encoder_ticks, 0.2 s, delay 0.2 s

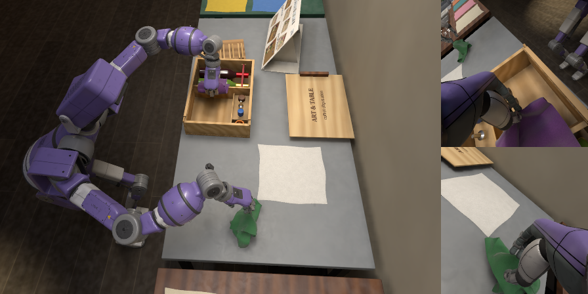R joints 117 35 -61 73 62 -81 23, 688 -201 111, -7 -1 -100, 99 14 -7, 29, tips 15 25 124, 21 69 126, 4 69 125, -13 70 122. L joints 150 58 -110 76 123 -89 -74, 530 343 121, 0 27 -96, 1 96 27, 0, tips 17 -44 123, 22 -57 126, 4 -52 124, -12 -50 122. Torso joints 290. Base. Camera 714 -688 1202, -9 56 -83, 100 9 -4
3381,2449,1359,2874,2755,1124,2315,29,15,25,124,21,69,126,4,69,125,-13,70,122,3759,2708,792,2914,3446,1035,1210,0,17,-44,123,22,-57,126,4,-52,124,-12,-50,122,290,0,0,2048

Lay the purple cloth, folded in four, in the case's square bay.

3381,2450,1360,2875,2755,1124,2315,30,15,24,124,21,69,126,4,69,125,-13,70,122,3734,2707,799,2961,3441,1082,1245,1,17,-60,116,20,-43,121,4,-49,122,-12,-50,122,290,0,0,2048
